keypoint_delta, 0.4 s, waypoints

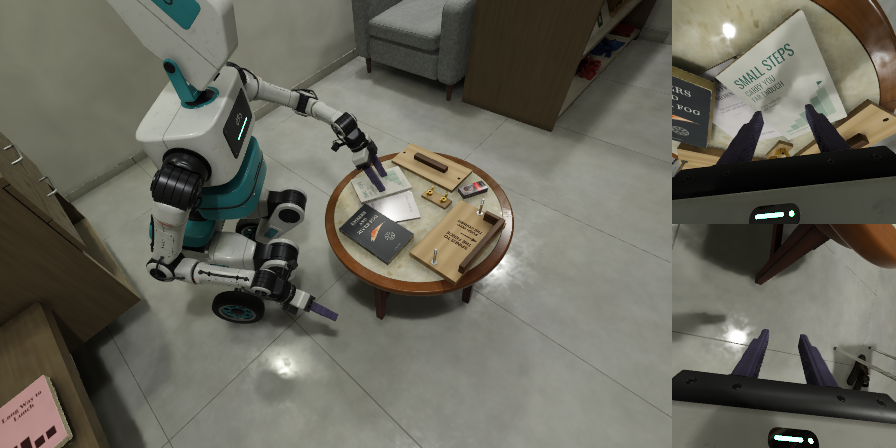R -175 1042 486, 57 82 -4, 68 -50 -54, 50. L 40 902 924, 40 91 -13, 16 7 98, 70. Base. Camera 1364, -11 77 63, 99 14 0

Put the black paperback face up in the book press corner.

R500500500 L487517511494501505494504505 B500500500
